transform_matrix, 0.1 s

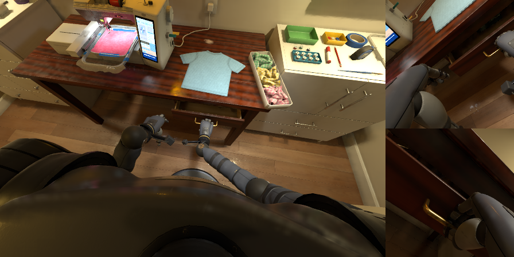R 497 12 33, 56 -1 -83, 83 2 56, 0, tips 15 47 122, 19 57 124, 4 57 124, -12 62 121, -28 60 109. L 325 196 234, 1 0 -100, -100 0 -1, 96, tips 15 12 123, 21 -106 124, 4 -106 125, -13 -107 122, -28 -104 102. Base. Camera 110 12 802, 41 8 -91, 19 -98 0
right matrix: -0.011 0.828 0.560 0.497 1.000 0.017 -0.005 0.012 -0.014 0.560 -0.828 0.033; gripper: 0.000; thumb: 0.015 0.047 0.122; index: 0.019 0.057 0.124; middle: 0.004 0.057 0.124; ring: -0.012 0.062 0.121; little: -0.028 0.060 0.109
left matrix: 0.000 -1.000 0.013 0.325 -1.000 0.000 0.002 0.196 -0.002 -0.013 -1.000 0.234; gripper: 0.096; thumb: 0.015 0.012 0.123; index: 0.021 -0.106 0.124; middle: 0.004 -0.106 0.125; ring: -0.013 -0.107 0.122; little: -0.028 -0.104 0.102
base: 0.000 0.000 0.000

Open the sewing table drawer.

right matrix: -0.009 0.826 0.563 0.473 1.000 0.008 0.003 0.012 -0.002 0.563 -0.826 0.035; thumb: 0.019 0.074 0.106; index: 0.020 0.041 0.117; middle: 0.005 0.051 0.121; ring: -0.012 0.058 0.119; little: -0.027 0.057 0.108
left matrix: 0.000 -1.000 0.013 0.325 -1.000 0.000 0.003 0.196 -0.003 -0.014 -1.000 0.234
